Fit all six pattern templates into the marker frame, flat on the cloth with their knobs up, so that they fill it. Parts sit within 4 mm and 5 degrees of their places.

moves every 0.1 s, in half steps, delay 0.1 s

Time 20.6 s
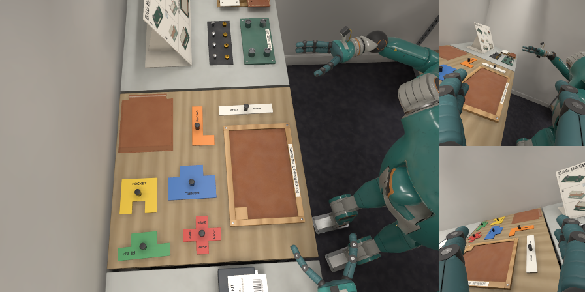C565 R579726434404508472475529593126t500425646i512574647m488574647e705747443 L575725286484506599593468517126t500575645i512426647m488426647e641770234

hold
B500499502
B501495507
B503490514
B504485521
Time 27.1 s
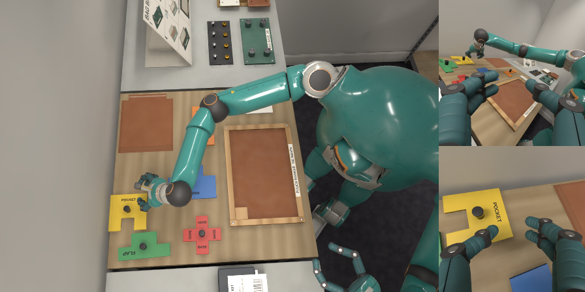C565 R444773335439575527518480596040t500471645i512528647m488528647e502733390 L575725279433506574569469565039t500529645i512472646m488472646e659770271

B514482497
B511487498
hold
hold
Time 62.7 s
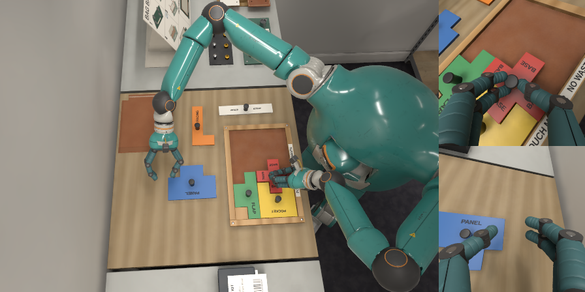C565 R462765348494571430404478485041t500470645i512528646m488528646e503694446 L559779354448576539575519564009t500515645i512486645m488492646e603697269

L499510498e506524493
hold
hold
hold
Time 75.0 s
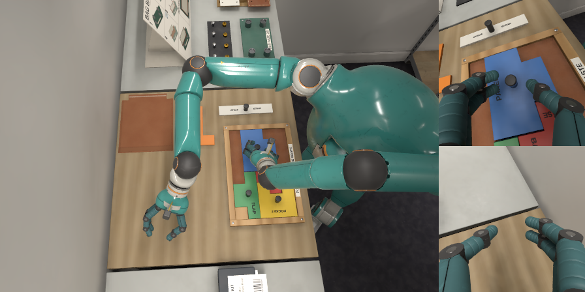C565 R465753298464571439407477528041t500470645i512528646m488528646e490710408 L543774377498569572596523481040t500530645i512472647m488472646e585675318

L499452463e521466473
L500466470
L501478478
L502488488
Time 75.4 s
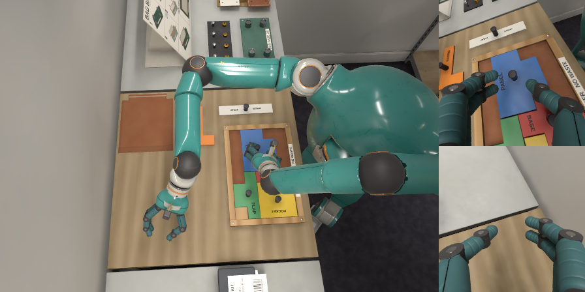C565 R465753298464571439407477528041t500470645i512528646m488528646e490710408 L544765370498569572596523481040t500530646i512472647m488472646e590667314

hold
hold
hold
B497500498
B487499491
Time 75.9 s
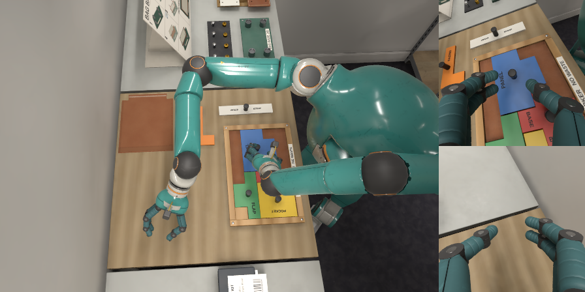C565 R465753298464571439407477528041t500470645i512528646m488528646e490710408 L544764369498569572596523481040t500530646i512472647m488472646e591666313

L501500502 B474498482
B460497472
B449496465
B442496460
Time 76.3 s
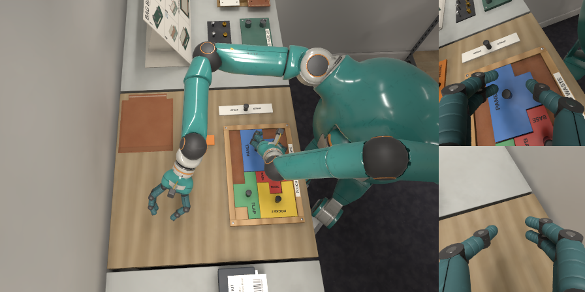C565 R467753318461571441409477534041t500470645i512528646m488528646e498710423 L551764384503569572594522475040t500530646i512472647m488472646e593666323

B439496458
B438496457
B441496459
B448497464
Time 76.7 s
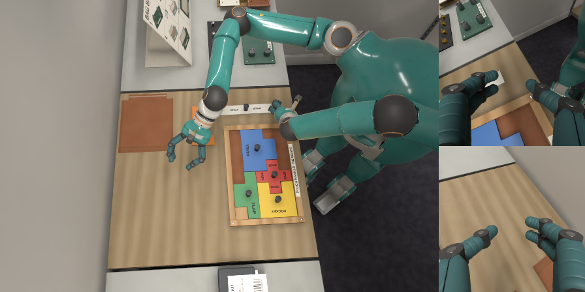C565 R478753359453571447414477545041t500470645i512528646m488528646e520710458 L569764414512569571590522464040t500530646i512472647m488472646e603666347

B458497471
B471498479
B485499489
hold
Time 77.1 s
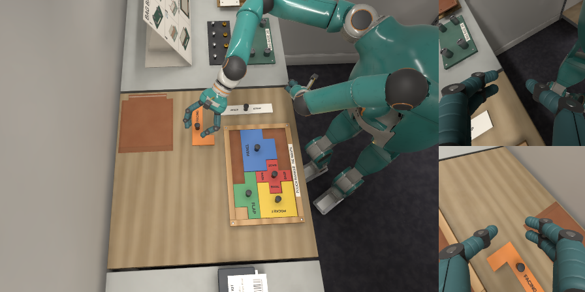C565 R488753385449570450418477552041t500470645i512528646m488528646e540710483 L583764432517569570587523457040t500530646i512472647m488472646e612666365

hold
hold
hold
hold
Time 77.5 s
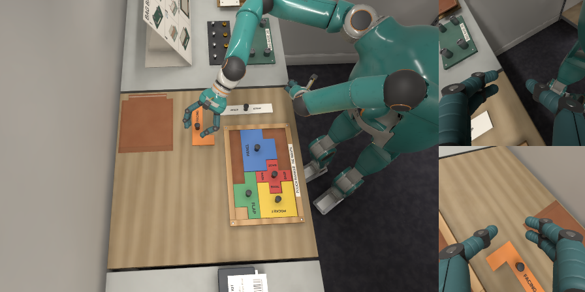C565 R487753384449571451418477552041t500470645i512528646m488528646e541710483 L582764431517569570587522457040t500530646i512472647m488472646e613666365

hold
hold
R500500500500494500500 L495502493500494500500
R499500503500488500500 L493504488500486500500
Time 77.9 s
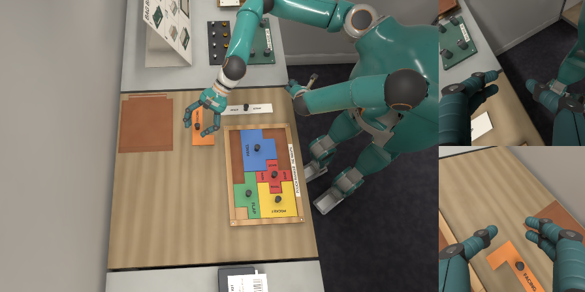C565 R487753384450571450417477551041t500470645i512528646m488528646e541710484 L582764431517569570587523457040t500530646i512472647m488472646e613666365

R499498503500480500500 L487506480500476500500
R499498503500472500500 L480508474500470500500
R497498503500468500500 L475508472500466500500
R497498503499466498500 L470510472500464500500
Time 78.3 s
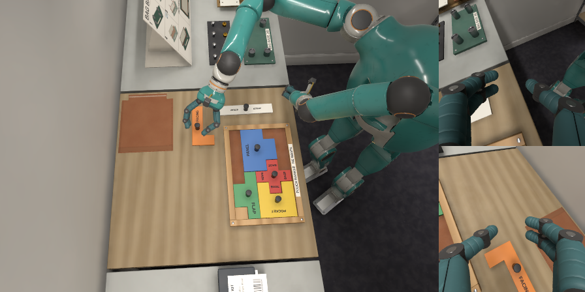C565 R487753385459571443410477537041t500470645i512528646m488528646e542709486 L578765427504569572594522474040t500530646i512472647m488472646e613665360

R497498503497468499500 L464510472500462500500
R497498503498472501500 L460510474500460500500
R498500501500480500500 L454510479498460501500
R500500500500486500500 L449510483498462501500
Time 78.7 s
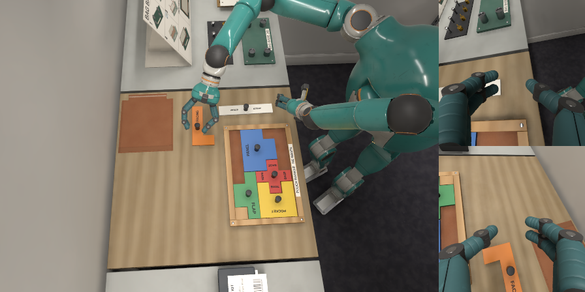C565 R487752385472571435404478517041t500470645i512528646m488528646e542710487 L570768421484569570598522501040t500530646i512472647m488472646e613667349

R500500500500492500500 L440510487501462502500
R500500500 L431510493501460502500
L422512497500460500500
L414510498500462500500
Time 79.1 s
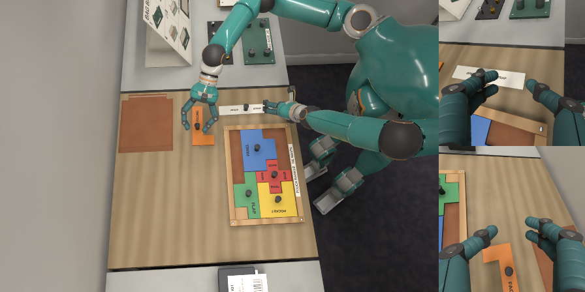C565 R487753385475571434403478512041t500470645i512528646m488528646e542711486 L556770419464570562593522529040t500530646i512472647m488472646e610677339

L417510504500464500500
L428512505500468500500
L448516505501478502500
L465518504499488503500
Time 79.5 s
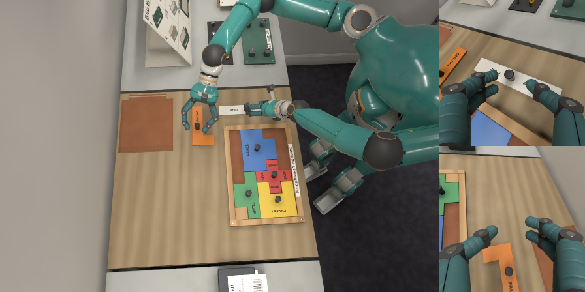C565 R487753385475571434403478512041t500470645i512528646m488528646e542711486 L539773419451570551584521550040t500530646i512472647m488472646e607691337

L485512505
hold
L500502500
hold
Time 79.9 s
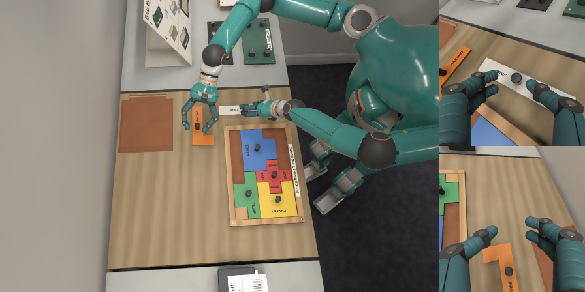C565 R487753385475571434403478512041t500470645i512528646m488528646e542711486 L536775420449570550582522553040t500530646i512472647m488472646e605696339

hold
hold
L501508508502498499500t500495500i500506500m500505500
L500516515
L498524516t500495500
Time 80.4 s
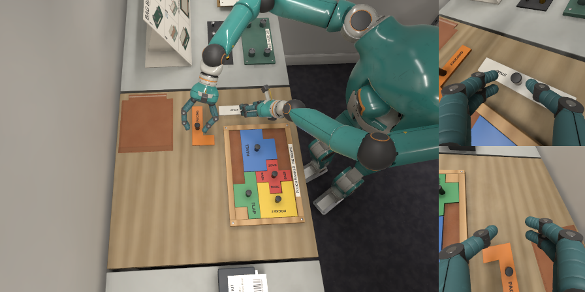C565 R487753385475571434403478512041t500470645i512528646m488528646e542711486 L536776420449570550582522553039t500529646i512473647m488473646e605697339

L496526515t500495500i500504500m500504500
L497524512t500495499i500505499
L497518508t500498500i500502500
Lt500495498i500505498m500504499
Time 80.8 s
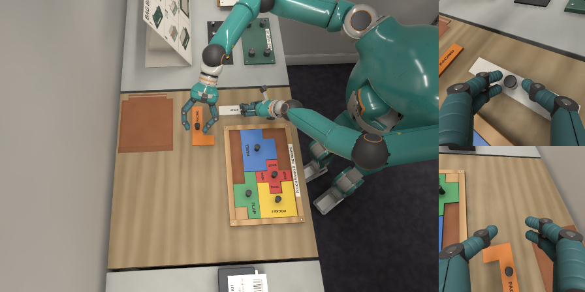C565 R487753385475571434403478512041t500470645i512528646m488528646e542711486 L536781423449570550582521554026t500522645i512479647m488478646e604703342

Lt500500501i500499500m500501500
L500500500
Lt500497501i500503501m500504501
Lt500495500
Lt500494500i500505500m500505500
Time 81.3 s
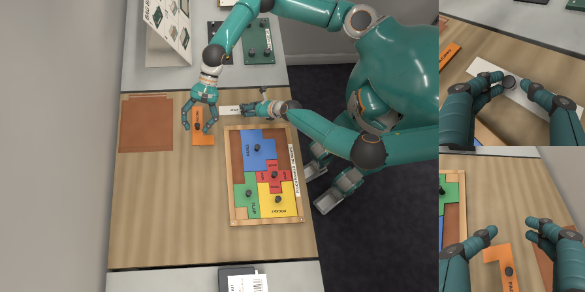C565 R487753385475571434403478512041t500470645i512528646m488528646e542711486 L535782424449570550582522554023t500520646i512480647m488480646e604704342

Lt500495500i500506500m500506500
Lt500495500i500500499m500506500
Lt500500499i500499500m500505500
Lt500500499
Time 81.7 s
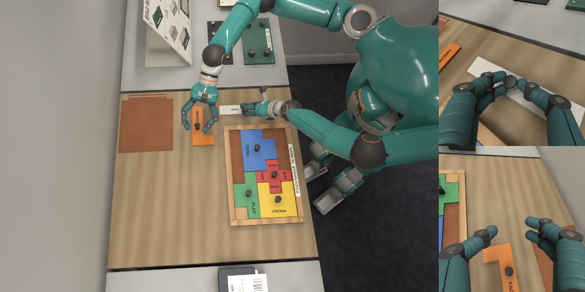C565 R487753385475571434403478512041t500470645i512528646m488528646e542711486 L536782424449570550581522554012t500515646i512484647m488486647e604704342

Lt500492497i500509498m500506498
Lt500485494i500513496m500509496
Lt500489496i500509497m500506497
L500494500t500488495i500509497m500508496
L500482500t500487495i500510497m500509496
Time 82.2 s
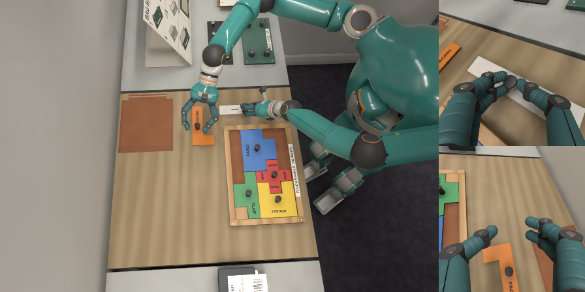C565 R487753385475571434403478512041t500470645i512528646m488528646e542711486 L535782424449570550581522554010t500514645i512485647m488488647e604704342

L500470500t500486494i500511496m500510496
L500462500
L500462500t500486494m500512495
L499468498t500485493i500508497m500514494
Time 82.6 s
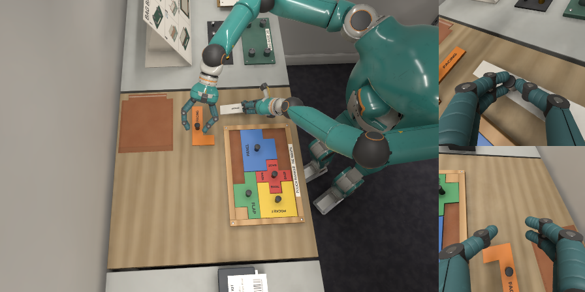C565 R487753385475571434403478512041t500470645i512528646m488528646e542711486 L536777424449570550581522554007t500512645i512489646m488488647e604699342

L499480498t500483492i500509496m500515493e502474506
L500492500i500510496m500516493
Lt500483492i500511496
Lm500517493
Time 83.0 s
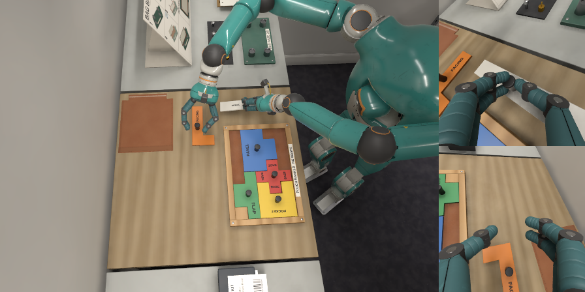C565 R487753385475571434403478512041t500470645i512528646m488528646e542711486 L535772423449570550581522554006t500511645i512489646m488488647e605694343

hold
L501500497500498500500
L501498493501494506500
L502494490501488513500
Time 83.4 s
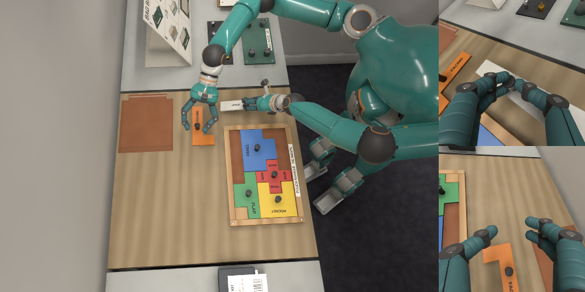C565 R487753385475571434403478512041t500470645i512528646m488528646e542711486 L536772423448570549581522554005t500511645i512489646m488488647e605694342

L503490486500484520500
L499488478501476522500e507556462
L498490470501470517500
L495494467500464511500
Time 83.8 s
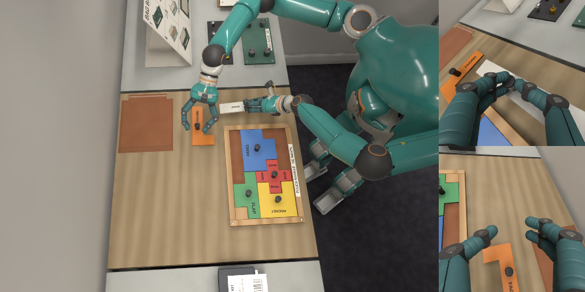C565 R487753385475571434403478512041t500470645i512528646m488528646e542711486 L536770420435563542571531563005t500511645i512489646m488488647e606705334

L494498466498462505500
L495500467498462501500
L494500466500462500500
L491500465500462500500
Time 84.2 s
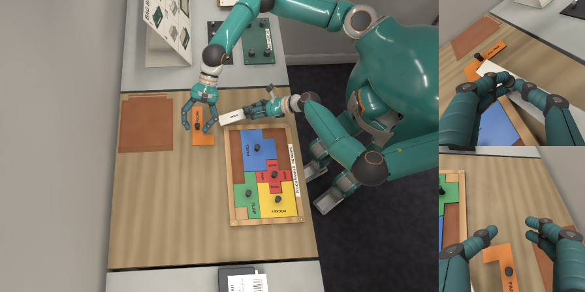C565 R487753385475571434403478512041t500470645i512528646m488528646e542711486 L534770412423560522550534580005t500511645i512489646m488488647e606710334

L491500465500462500500i500511495m500517492
L494500466500462500500
L493500464498462501500
L491500465498462501500
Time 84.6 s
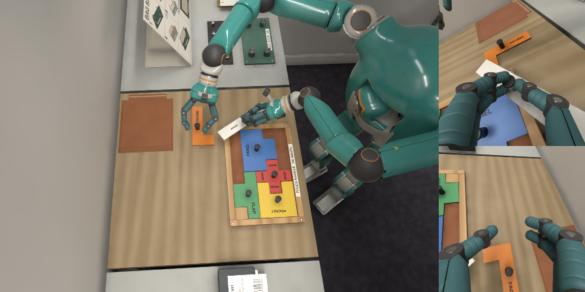C565 R487753385475571434403478512041t500470645i512528646m488528646e542711486 L532770404420561500526534590005t500511645i512489646m488488647e605713337

L488500464500462500500
L491500465499460498500
L490500463499460498500
L489500465500462500500
